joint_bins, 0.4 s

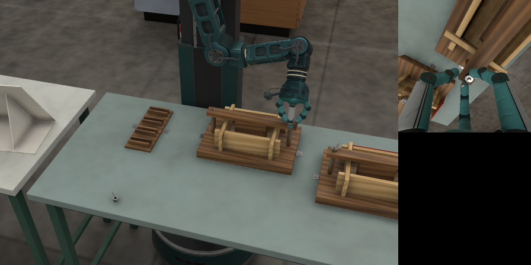R joints -89 9 98 -41 -101 -104, 156 352 149, 1 0 -100, -100 -5 -1, 27, tips 0 -21 153, 17 10 152, -21 12 153. Torso joints 833. Base. Camera 1420 451 1133, -73 -24 -64, -29 96 -3

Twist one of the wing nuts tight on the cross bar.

128 129 126 127 121 137 21 128 128 128 128 129 129 130 126 128 128 128 128 128
